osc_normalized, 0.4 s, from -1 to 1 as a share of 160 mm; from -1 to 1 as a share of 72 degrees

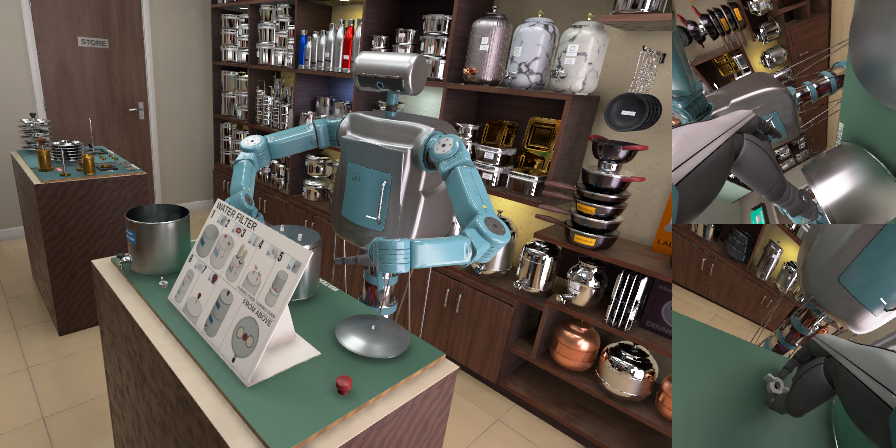R 366 -173 27, -2 -6 -100, -93 38 0, 15, tips 15 25 124, 15 67 125, 7 44 74. L 392 238 195, 14 -92 -37, 99 14 3, 71, tips 16 12 123, 15 -105 124, 6 -44 74. Base. Camera 1108 942 632, -64 -69 -34, -75 66 7

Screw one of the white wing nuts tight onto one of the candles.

[0.000, 0.000, 0.000, 0.000, 0.000, 0.000, 1.00, 0.004, 0.037, -0.008, 0.003, -0.031, -0.007, 0.000, 0.000, 0.000, 0.000, 0.000, 0.000, 0.000, 0.000, 0.000, -0.48, 0.000, 0.000, 0.000, 0.000, 0.000, 0.000, 0.000, 0.000, 0.000, 0.000, 0.000, 0.000]
